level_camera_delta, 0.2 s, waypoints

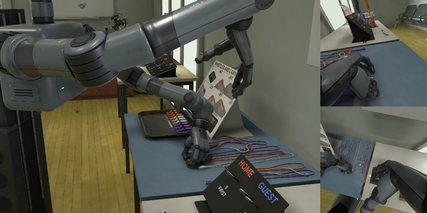R 145 172 825, -57 75 35, 79 61 0, 96, tips 17 -13 122, 29 106 123, 6 107 125, -18 107 121. L 92 558 1093, -46 88 -10, -35 -8 93, 10, tips 17 -28 108, 26 -65 109, 6 -44 74, -13 -40 67. Base. Camera 558, 0 30 95, 100 1 0

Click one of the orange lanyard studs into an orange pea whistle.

R501500499499500499500t500500500i500500500m500500500r500500500 L502498502501501500501t500500500i500500500m500499503r500500500 B500500500
